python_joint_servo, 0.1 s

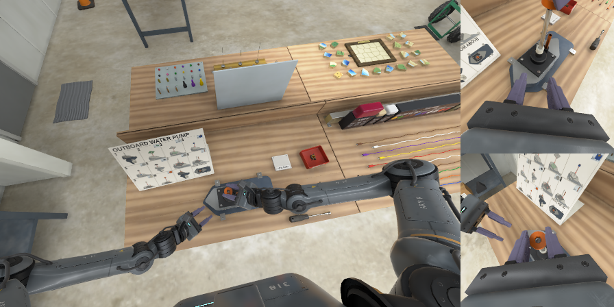R joints 48 50 -109 124 8 -31 -131, 322 -24 251, 40 66 -64, 86 -52 0, 33. L joints 45 54 -125 116 25 -17 -141, 256 94 169, 37 -67 -64, -87 -49 0, 42. Torso joints 659. Base. Head -12 69. Camera 215 -11 966, 36 -7 -93, -20 -98 0
right.servo_j([0.843, 0.881, -1.904, 2.164, 0.134, -0.541, -2.280])
right.gripper.move(0.033)
left.servo_j([0.784, 0.943, -2.189, 2.022, 0.442, -0.291, -2.467])
left.gripper.move(0.042)
torso.move(0.659)
base.move(0.000, 0.000, 0.000)
head.move(-0.202, 1.200)

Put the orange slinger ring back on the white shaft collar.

right.servo_j([0.830, 0.873, -1.908, 2.140, 0.149, -0.526, -2.292])
right.gripper.move(0.027)
